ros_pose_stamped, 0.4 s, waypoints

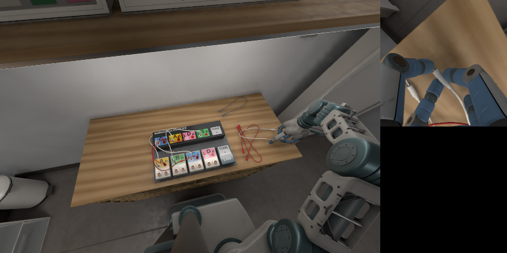R 529 418 34, -1 0 -100, -99 -11 1, 78, tips 0 -33 158, 12 0 158, 0 65 164, -13 0 159. Base. Head 78 60. Camera -46 228 695, 10 49 -87, 98 -21 0
pose: {position: {x: 0.5289, y: 0.4176, z: 0.0343}, orientation: {x: 0.746, y: -0.666, z: -0.001, w: 0.003}}
gripper: {position: 0.0782}
thumb: {thumb_x: 0.0000, thumb_y: -0.0326, thumb_z: 0.1575}
index: {index_x: 0.0116, index_y: 0.0000, index_z: 0.1584}
middle: {middle_x: 0.0000, middle_y: 0.0646, middle_z: 0.1637}
ring: {ring_x: -0.0127, ring_y: 0.0000, ring_z: 0.1586}
base: {forward: 0.0000, left: 0.0000, turn_left: 0.000}
head: {pan: 1.363, tilt: 1.048}

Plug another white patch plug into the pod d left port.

pose: {position: {x: 0.5288, y: 0.4174, z: 0.0344}, orientation: {x: 0.746, y: -0.666, z: -0.001, w: 0.003}}
gripper: {position: 0.0583}
thumb: {thumb_x: 0.0000, thumb_y: -0.0323, thumb_z: 0.1567}
index: {index_x: -0.0051, index_y: 0.0000, index_z: 0.1488}
middle: {middle_x: 0.0000, middle_y: 0.0446, middle_z: 0.1637}
ring: {ring_x: 0.0044, ring_y: 0.0000, ring_z: 0.1487}
